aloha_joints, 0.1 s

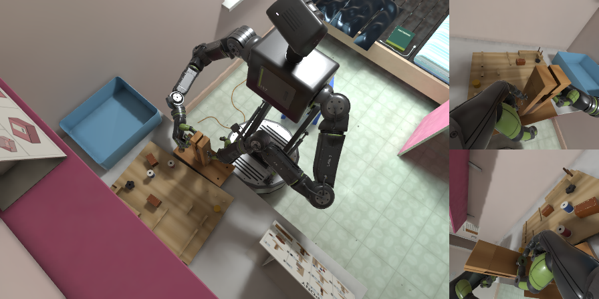R joints 0 43 -11 109 111 -39 33, 430 -140 152, -6 100 1, 96 6 -26, 12, tips 17 24 107, 18 58 108, 6 44 67, -10 41 60, -21 40 54. L joints 60 33 -72 131 39 -72 117, 380 -52 172, -11 -72 -68, -97 -8 24, 43, tips 15 -7 124, 15 -86 126, 6 -43 74, -10 -40 66, -22 -39 60. Torso joints 402. Base. Camera 681 259 1261, -27 -24 -93, -67 74 1
[1.041, 0.572, -1.258, 2.278, 0.676, -1.257, 2.036, 0.44, 0.015, -0.007, 0.124, 0.015, -0.086, 0.126, 0.006, -0.043, 0.074, -0.010, -0.040, 0.066, -0.022, -0.039, 0.060, -0.002, 0.754, -0.199, 1.904, 1.936, -0.682, 0.577, 0.12, 0.017, 0.024, 0.107, 0.018, 0.058, 0.108, 0.006, 0.044, 0.067, -0.010, 0.041, 0.060, -0.021, 0.040, 0.054, 0.402, 0.000, 0.000, 0.000]

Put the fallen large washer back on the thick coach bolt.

[1.041, 0.571, -1.259, 2.277, 0.676, -1.255, 2.035, 0.44, 0.015, -0.007, 0.125, 0.015, -0.086, 0.126, 0.006, -0.043, 0.074, -0.010, -0.040, 0.066, -0.021, -0.039, 0.060, 0.002, 0.753, -0.205, 1.906, 1.930, -0.678, 0.582, 0.09, 0.017, 0.025, 0.106, 0.019, 0.055, 0.107, 0.006, 0.044, 0.067, -0.010, 0.041, 0.060, -0.021, 0.040, 0.054, 0.402, 0.000, 0.000, 0.000]
